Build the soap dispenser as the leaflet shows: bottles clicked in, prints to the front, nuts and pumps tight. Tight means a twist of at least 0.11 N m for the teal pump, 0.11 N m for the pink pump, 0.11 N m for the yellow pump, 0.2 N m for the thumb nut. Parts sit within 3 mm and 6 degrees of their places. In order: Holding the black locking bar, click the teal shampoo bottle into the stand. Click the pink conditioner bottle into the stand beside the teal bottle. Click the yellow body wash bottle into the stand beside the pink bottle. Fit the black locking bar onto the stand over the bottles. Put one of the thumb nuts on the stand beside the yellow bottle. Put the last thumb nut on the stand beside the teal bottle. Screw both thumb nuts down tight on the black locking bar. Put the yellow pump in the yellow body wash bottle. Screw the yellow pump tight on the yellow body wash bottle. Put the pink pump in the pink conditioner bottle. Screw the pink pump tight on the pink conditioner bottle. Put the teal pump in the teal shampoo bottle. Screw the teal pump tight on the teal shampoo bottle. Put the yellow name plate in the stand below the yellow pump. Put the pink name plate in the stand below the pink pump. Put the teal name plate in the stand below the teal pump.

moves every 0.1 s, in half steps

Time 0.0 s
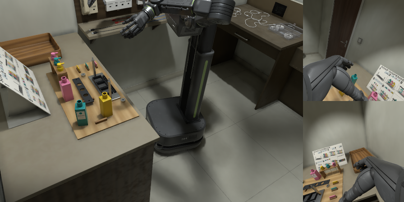C541 R420647638507559420400505495081t513490603i518589604m503590605r489590602l476588586e488657722 L472624511413550498498500600081t513510603i518411604m503411605r489410602l476412586e573595496

R503498501 L503500501
B504502503
B512509512
B524518524
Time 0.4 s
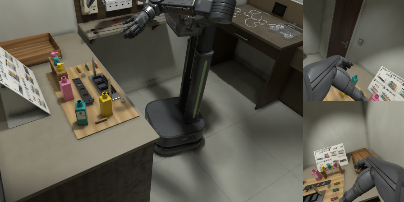C541 R417647633509558419400505493081t513490603i518589604m503590605r489590602l476588586e485657719 L473623507413550496496501600081t513510603i518411604m503411605r489410602l476412586e572595495

L497504488 B535526535
R495502485 B543532543
B547535547
B547536547
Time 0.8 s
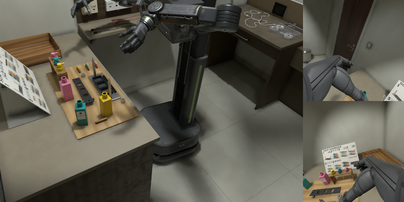C541 R402648593519559422402505480081t513490603i518589604m503590605r489590602l476588586e460657691 L473625475415550485483500599081t513510603i518411604m503411605r489410602l476412586e575596479

B543533544
B537528538
B528521529
B517512517
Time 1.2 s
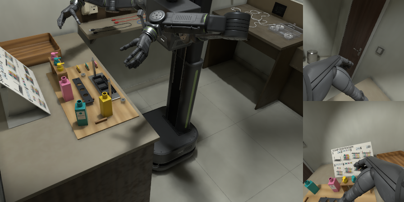C541 R395647561527559424405505470081t513490603i518589604m503590605r489590602l476588586e441656662 L478625451417550477473500596081t513510603i518411604m503411605r489410602l476412586e579596465

hold
hold
hold
hold
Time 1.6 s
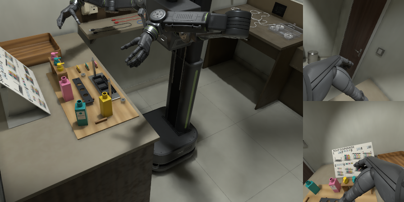C541 R395647562527559424405505469081t513490603i518589604m503590605r489590602l476588586e440656660 L479623453417550476473501596081t513510603i518411604m503411605r489410602l476412586e580595464

hold
hold
hold
hold
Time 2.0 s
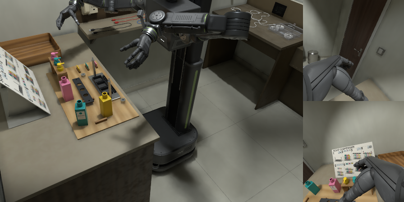C541 R395647561527559424405505469081t513490603i518589604m503590605r489590602l476588586e439657660 L478624451417550476473500596081t513510603i518411604m503411605r489410602l476412586e579595464

hold
hold
Li501500500r500513501l500504502
Li502500500m501500500r500537494l502524506
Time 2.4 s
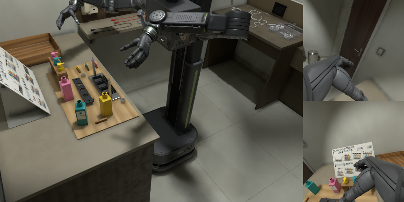C541 R395647561527559424405505469081t513490603i518589604m503590605r489590602l476588586e439657660 L478624451417550476473500596081t513510603i518411604m503411605r489417603l477414587e579595464

Lm502500500r502553471l505549493
Lr502542456l506551470
Lr502521463l504531460
Ll501508469
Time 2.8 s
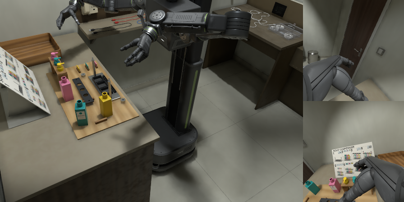C541 R395647561527559424405505469081t513490603i518589604m503590605r489590602l476588586e439657660 L478624452417550476473500596081t513510603i520411604m505411605r491466564l482468564e579595464

Ll500500489
Lr500500495l500500497
Ll501500498
Ri501500500r500487501l500496502 Lr500500498l500500499
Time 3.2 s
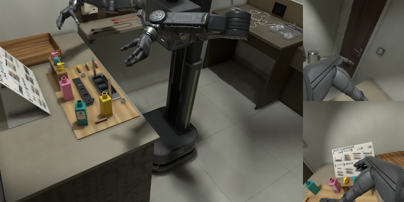C541 R395647561527559424405505469081t513490603i518589604m503590605r489590602l476588586e439657660 L478624451417550476473500596081t513511603i520411604m505411605r491466556l482468551e579595464

Ri502500500m501500500r500463494l502476506 Lr500500499l500500499
Rm502500500r502447471l505451493
Rr502457456l506449470
Rr502481462l504469460
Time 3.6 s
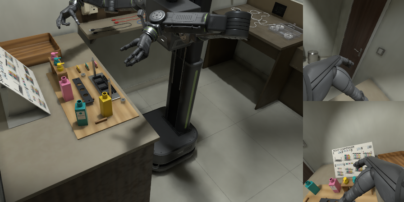C541 R395647561527559424405505469081t513490603i520589604m505590605r491534569l482534572e439657660 L478624451417550476473500596081t513511603i520411604m505411605r491466556l482468550e579595464

Rr501496481l501491469
Rl500500489
R502500499t500501500i500496501m500498500r500499496l500501496 L501500502
R505506491504498503500t500505501i500493501m500495500 L488512517516510506500e500492504
